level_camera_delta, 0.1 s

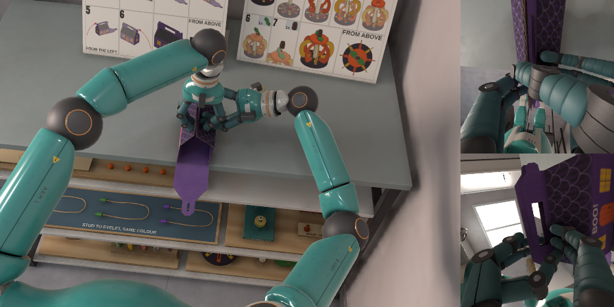R -24 832 772, -94 31 16, 29 95 -14, 42, tips 0 -30 146, 12 29 147, -12 30 147. L -33 850 738, -9 100 1, 99 9 -9, 19, tips 0 17 145, 12 -20 146, -12 -18 147. Base. Camera 970, 4 79 61, 100 -5 0

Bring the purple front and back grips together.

R500500500500500500502t500500500i500500500m500502500 L497500501500500500498t500499499i500502499m500502500 B500500500
